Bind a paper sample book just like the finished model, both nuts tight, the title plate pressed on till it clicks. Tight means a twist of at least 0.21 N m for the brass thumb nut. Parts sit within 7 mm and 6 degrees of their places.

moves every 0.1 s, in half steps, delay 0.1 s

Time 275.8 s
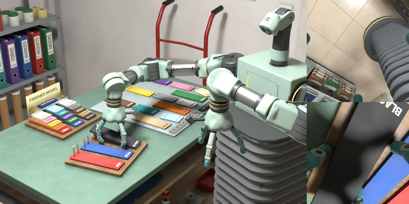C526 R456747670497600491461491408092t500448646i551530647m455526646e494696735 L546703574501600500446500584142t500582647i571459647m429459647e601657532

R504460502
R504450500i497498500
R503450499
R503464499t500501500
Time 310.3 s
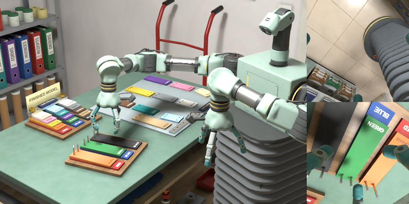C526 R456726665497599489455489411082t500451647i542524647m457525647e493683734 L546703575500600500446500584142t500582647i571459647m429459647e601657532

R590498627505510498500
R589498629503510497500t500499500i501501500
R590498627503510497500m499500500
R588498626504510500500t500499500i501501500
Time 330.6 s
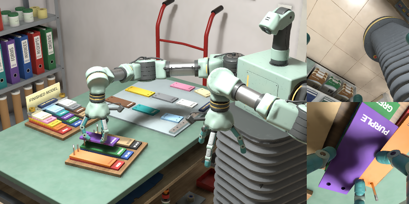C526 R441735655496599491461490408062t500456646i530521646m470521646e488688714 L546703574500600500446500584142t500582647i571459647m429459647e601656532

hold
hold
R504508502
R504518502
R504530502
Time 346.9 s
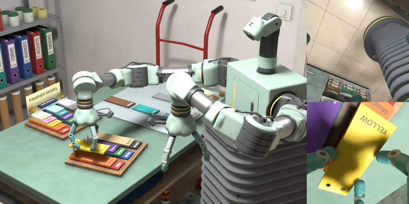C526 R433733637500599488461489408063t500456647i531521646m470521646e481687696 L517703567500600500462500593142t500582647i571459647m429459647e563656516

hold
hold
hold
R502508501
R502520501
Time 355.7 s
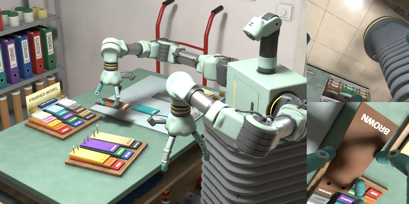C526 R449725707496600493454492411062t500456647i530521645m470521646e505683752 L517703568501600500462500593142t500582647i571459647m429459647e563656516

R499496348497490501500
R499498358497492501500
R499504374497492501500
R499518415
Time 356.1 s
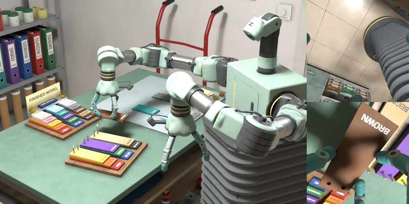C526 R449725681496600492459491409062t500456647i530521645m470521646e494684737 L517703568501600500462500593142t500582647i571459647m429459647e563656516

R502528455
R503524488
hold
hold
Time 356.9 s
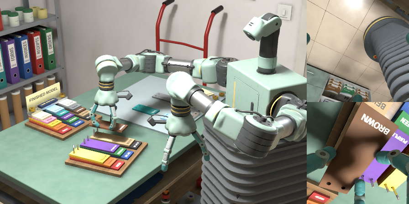C526 R448730673496600491461490409062t500456647i530521645m471521646e492687733 L517703568500600500462500593142t500582647i571459647m429459647e563656516

R505502504500498500500
R506504502
R504502502
R503504499
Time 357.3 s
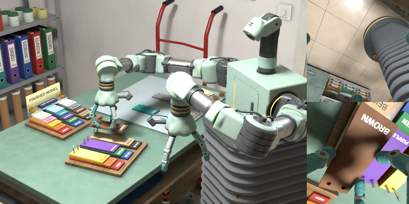C526 R449731673496600491461490408062t500456647i530521645m471521646e492687734 L517703568501600500462500593142t500582647i571459647m429459647e563656516

hold
R503502499
hold
hold
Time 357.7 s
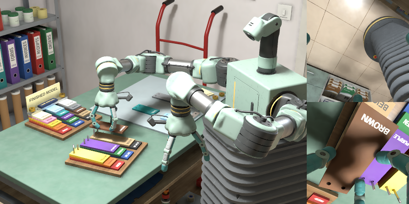C526 R448732673496600491461490408062t500456647i530521645m471521646e492688734 L517703568501600500462500593142t500582647i571459647m429459647e563656516

hold
R503502499
R503506499
R503510499
R503508499
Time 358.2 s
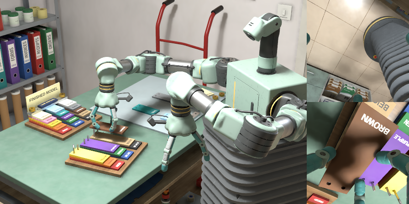C526 R448733673496600491461490408062t500456647i530521645m471521646e492689734 L517703568500600500462500593142t500582647i571459647m429459647e563656516

R503508499
R503506499
hold
hold
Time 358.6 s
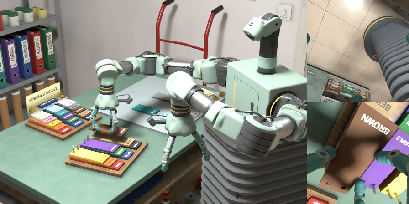C526 R448735673496600491461490408062t500456647i530521645m471521646e492690734 L517703568500600500462500593142t500582647i571459647m429459647e563656516

hold
R502508501
R502520501
R502532501
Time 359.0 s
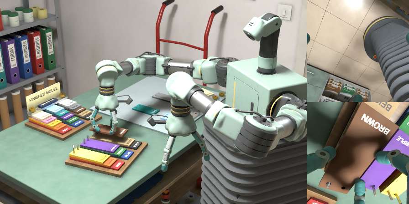C526 R448736673496600491462490408062t500456647i530521645m471521646e492691734 L517703568500600500462500593142t500582647i571459647m429459647e563656516

R502532501
R504526500
R503516499m499497500
R503508499t500503499i503498500m497498500
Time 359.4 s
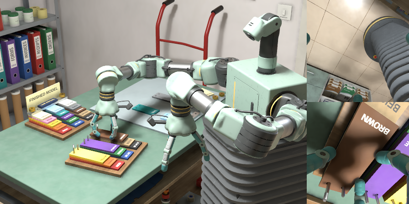C526 R448742673496600491461490408062t500456647i530521645m470521646e493693734 L517703568501600500462500593142t500582647i571459647m429459647e563656516

Rt500499500i508501501m492501501
R503500499t500496500i511503501m488503501
Ri510503501m489503500
Rm494502500
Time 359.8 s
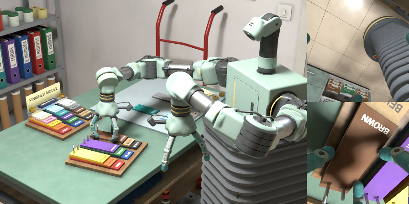C526 R448743673496600491461490408077t500452646i540523647m460523647e493694734 L517703568500600500462500593142t500582647i571459647m429459647e563656516

Ri502501500m498501500
hold
R503492499
R503468499
R504442502
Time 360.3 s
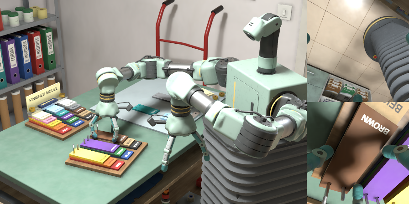C526 R448742673496600491461490408081t500452646i542524647m458524647e493693734 L517703568501600500462500593142t500582647i571459647m429459647e563656516

R507416509500502500500
R515412526t500499500i501500500
R534430564501506498500
R554458603503508499500i501501500m499501500
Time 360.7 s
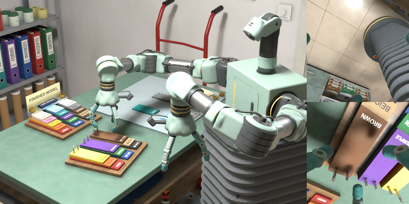C526 R450728677496600491460490409081t500451646i542524647m458524647e494686737 L517703567501600500462500593142t500582647i571459647m429459647e563656516

R568482633503512499500
R574494644503512499500t500499500i501501500
R573498646501512498500
R573498646503512499500t500499500m499501500
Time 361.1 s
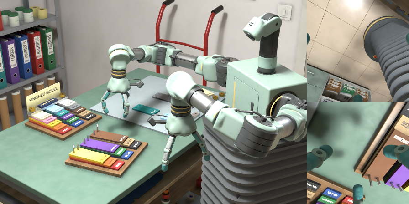C526 R462726702496600493454491412083t500450646i543525647m457525647e510684757 L517703568500600500462500593142t500582647i571459647m429459647e563656516

R574498644503512497500
R575496642503512497500t500499500i501501500m499501500
R575496642503512497500
R571500641503512499500m499500500
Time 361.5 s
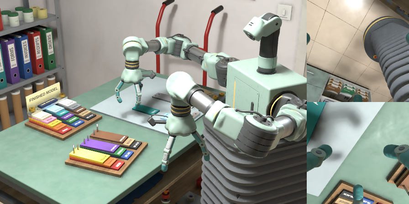C526 R475726727497600494447493415085t500449646i544526647m456526647e533680772 L517703568500600500462500593142t500582647i571459647m429459647e563656516

R562520622503510499500i501500500e607480541
R547542594e580494527
R528564551501504498500e545500512
R513566521e517502505
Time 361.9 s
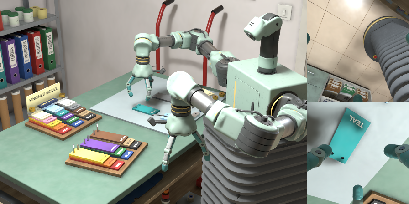C526 R484732745497600495444494418086t500449646i544525647m456525647e549677778 L517703568500600500462500593142t500582647i571459647m429459647e563656516

R506550502e500502500
Re497508501
hold
hold
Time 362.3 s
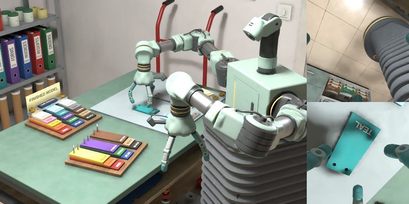C526 R484739746497600495443494418086t500449646i544525647m456525647e550678778 L517703568501600500462500593142t500582647i571459647m429459647e563656516

hold
R503520499
R500540500502500501500
R502552501
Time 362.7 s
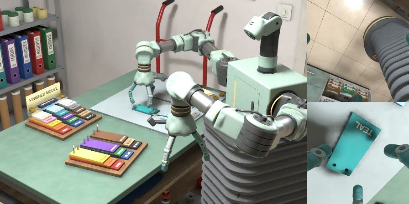C526 R484742746497600495443495418086t500449646i544525647m456525647e550678778 L517703568500600500462500593142t500582647i571459647m429459647e563656516

R503546499
R503532499
R503518499
hold
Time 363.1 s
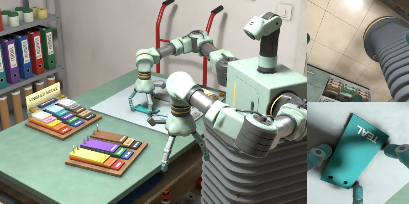C526 R484749746497600496443495418086t500449646i544525647m456525647e549679778 L517703568501600500462500593142t500582647i571459647m429459647e563656516

R503500499
Rt500509500i493496500m507496500
Rt500512500i490494500m510494500
Rt500512500i490494500m510494500
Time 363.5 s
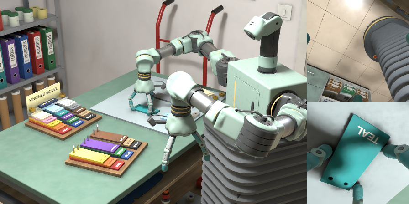C526 R484749746497600496443496418075t500454646i539523647m461523647e549679778 L517703568500600500462500593142t500582647i571459647m429459647e563656516

Rt500501500i499500500m501499500
Rt500504499i497497499m503497499
Rt500508499i493495498m507495498
Ri492494498m508494498
Rt500511499i492494499m508494499
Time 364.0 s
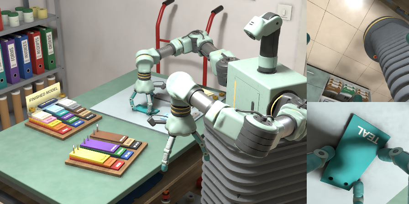C526 R484749746497600496443495418066t500454646i533521646m467521646e549679778 L517703568500600500462500593142t500582647i571459647m429459647e563656516

Rt500511499i493494499m507494499
hold
hold
R503496499
R503486499t500510498i498496499m502496499
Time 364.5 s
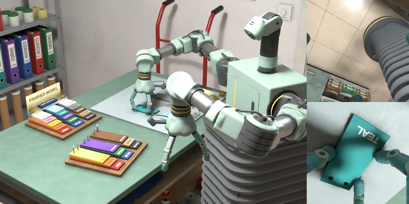C526 R484749746497600496443495418062t500454647i530520645m470520646e549679778 L517703568500600500462500593142t500582647i571459647m429459647e563656516

R503462499t500509499i499497500
R501436498t500508499m500497500
R503416499i500496500
R500408494t500507499
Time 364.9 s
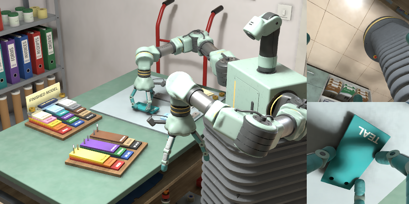C526 R484742746497600496443495418062t500455647i529521646m471521646e550678778 L517703568501600500462500593142t500582647i571459647m429459647e563656516

R490410472500498500500i501496500
R474420443500496500500m499496500
R454448404498494499500i501497500
R437474376497492501500t500506499
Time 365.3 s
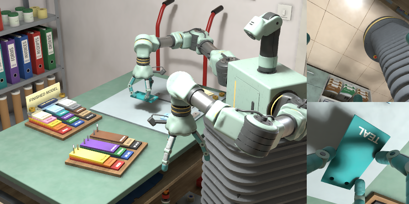C526 R481728740497600496444495417062t500456647i529521646m471521646e542677776 L517703568500600500462500593142t500582647i571459647m429459647e563656516

R430492357497490501500
R427496354499490502500
R427496354499490502500
R427496354499492502500
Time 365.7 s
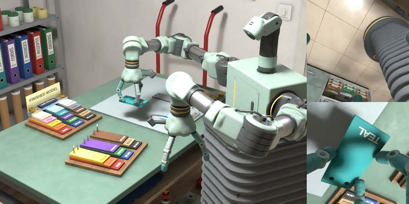C526 R468726716497600495449494414062t500456646i530521646m470521646e519682764 L516703568501600500462500593142t500582647i571459647m429459647e563656516

R428496352497490503500
R430496353497490503500
R429496355497490503500
R429496355499492502500
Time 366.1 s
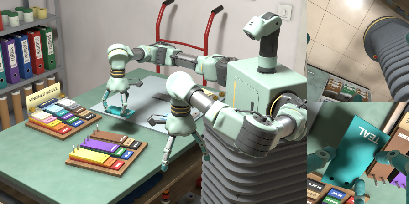C526 R455726691497600493454492412062t500456646i530521646m470521646e499685744 L517703568501600500462500593142t500582647i571459647m429459647e563656516

R429498355499492502500
R430498357498490504500
R442510380497492503500
R456522410497494503500
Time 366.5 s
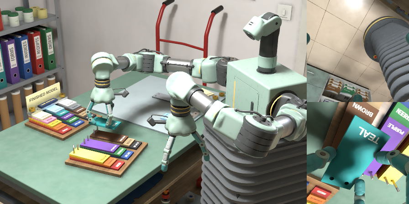C526 R442726666497600492459491409062t500456646i530521646m470521646e486685721 L517703568501600500462500593142t500582647i571459647m429459647e563656516

R477536451
R491538479499498502500
R501526498
hold
